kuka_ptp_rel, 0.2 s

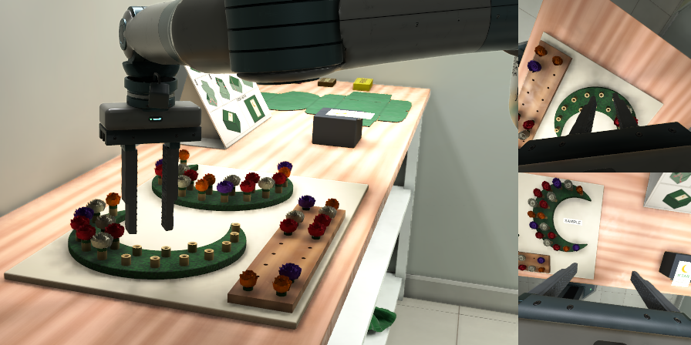R joints 111 56 -104 119 -79 88 -119, 515 -300 1103, 0 0 -100, 0 -100 0, 128. L joints 85 53 -94 103 -95 83 0, 598 329 954, 1 0 -100, 77 64 1, 40. Torso joints 770. Base. Camera 179 1230 1317, 27 -92 -28, -96 -29 4

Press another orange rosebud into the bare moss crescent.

R: PTP_REL {A1 -0.19, A2 0.00, A3 -0.09, A4 0.02, A5 -0.20, A6 -0.17, A7 0.01}
L: PTP_REL {A1 -0.35, A2 4.85, A3 -0.80, A4 9.33, A5 -1.64, A6 -0.30, A7 6.37}
SET_torso({t1 1.9})
